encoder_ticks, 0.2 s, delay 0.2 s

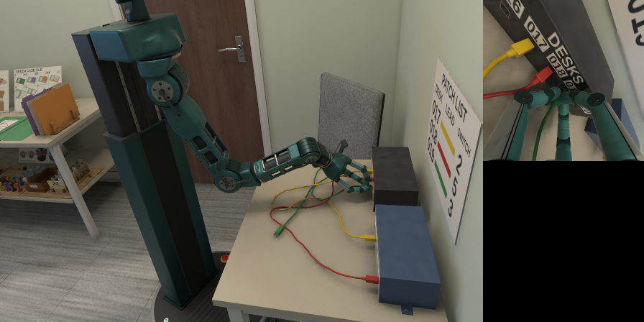R joints -31 15 98 30 -77 57, 538 317 48, 77 30 -57, 57 -72 39, 3, tips 0 -14 151, 1 1 144, -12 7 150. Torso joints 569. Base. Camera 868 -619 744, -58 64 -50, 79 60 -14
1691,2224,3160,2385,1177,2697,3,0,-14,151,1,1,144,-12,7,150,569,0,0,2048

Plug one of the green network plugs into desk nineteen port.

1694,2241,3129,2389,1193,2686,5,0,7,138,-11,-6,135,12,-7,132,569,0,0,2048
